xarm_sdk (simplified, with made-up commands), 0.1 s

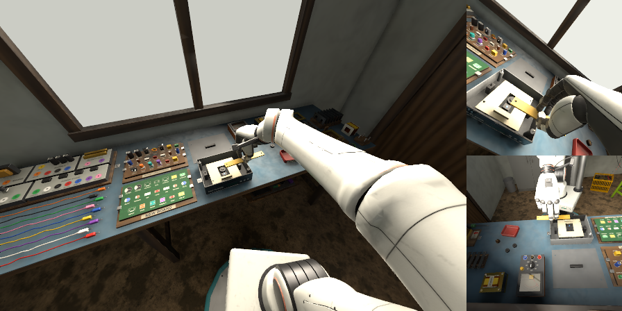R 493 149 123, 6 1 -100, 91 42 6, 14, tips 21 49 177, 34 82 178, 8 86 178, -14 61 80, -31 59 73. Base. Head 4 45. Camera 21 163 606, 70 5 -71, 8 -100 0
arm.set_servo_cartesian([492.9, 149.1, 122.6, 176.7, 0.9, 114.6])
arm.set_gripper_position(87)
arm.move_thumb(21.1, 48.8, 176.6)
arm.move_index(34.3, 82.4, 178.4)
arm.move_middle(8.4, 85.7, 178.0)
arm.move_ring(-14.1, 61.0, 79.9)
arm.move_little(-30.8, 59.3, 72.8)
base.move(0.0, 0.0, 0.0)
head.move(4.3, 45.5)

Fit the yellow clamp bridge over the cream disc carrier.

arm.set_servo_cartesian([489.0, 194.7, 119.0, 175.8, 0.3, 115.1])
arm.set_gripper_position(0)
arm.move_thumb(22.3, 63.0, 172.4)
arm.move_index(32.8, 76.1, 175.9)
arm.move_middle(8.5, 78.6, 175.0)
arm.move_ring(-14.3, 61.4, 79.4)
arm.move_little(-30.5, 59.3, 73.2)
head.move(4.4, 45.5)
